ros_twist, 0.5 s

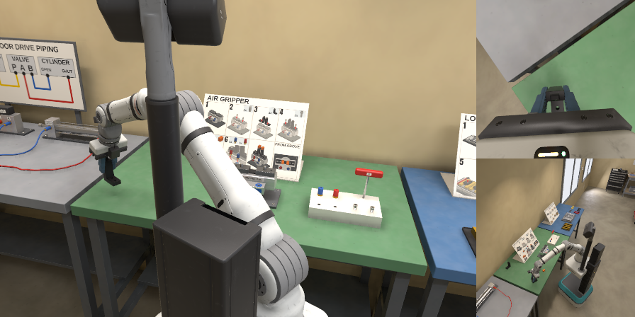R 182 738 95, 5 34 -94, 99 -14 1, 30. Base. Camera -468 -286 678, 73 53 -43, 59 -80 2

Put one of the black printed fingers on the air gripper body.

twist: {linear: {x: 0.139, y: -0.190, z: 0.074}, angular: {x: 0.00, y: -0.01, z: -1.30}}
gripper: {position: 0.000}
cmd_vel: {linear: {x: 0.000, y: 0.000}, angular: {z: 0.000}}
